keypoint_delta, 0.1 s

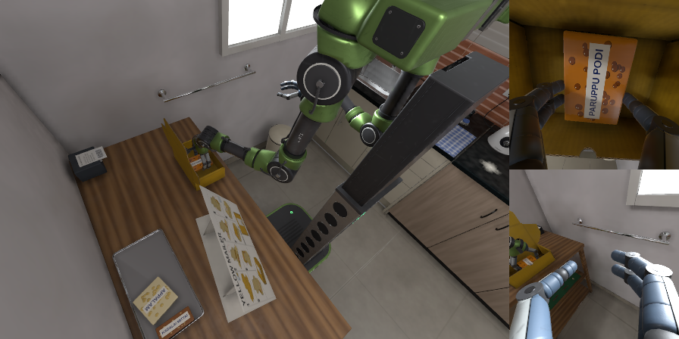R 213 708 994, -90 31 30, 31 0 95, 50, tips 0 -34 145, 12 33 147, -12 33 146. L -169 949 706, -7 100 -5, -59 0 81, 80, tips 0 49 145, 12 -48 146, -12 -49 147. Base. Camera 1834, 9 81 58, 99 -11 0

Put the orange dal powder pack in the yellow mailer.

R500500500t500500500i500500500m500500500 L500519499507500489490501513t500488500i500514499m500506500 B500500500
